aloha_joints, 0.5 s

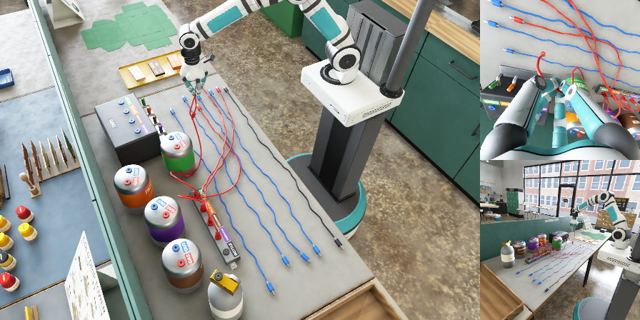R joints 21 31 88 0 61 -72, 611 -211 281, 0 0 -100, 63 78 0, 3, tips 0 -10 146, 3 -1 148, 8 9 148, -4 6 150, -8 -3 146. Torso joints 747. Base. Camera 1008 910 1285, -30 -56 -78, -88 47 0
[0.369, 0.546, 1.533, 0.005, 1.065, -1.260, 0.02, 0.000, -0.010, 0.146, 0.003, -0.001, 0.148, 0.008, 0.009, 0.148, -0.004, 0.006, 0.150, -0.008, -0.003, 0.146, 0.747, 0.000, 0.000, 0.000]

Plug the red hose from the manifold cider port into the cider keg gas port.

[0.379, 0.568, 1.504, 0.005, 1.070, -1.423, 0.16, 0.000, 0.011, 0.132, -0.028, 0.009, 0.124, -0.013, -0.018, 0.123, 0.017, -0.024, 0.123, 0.021, 0.007, 0.123, 0.748, 0.000, 0.000, 0.000]
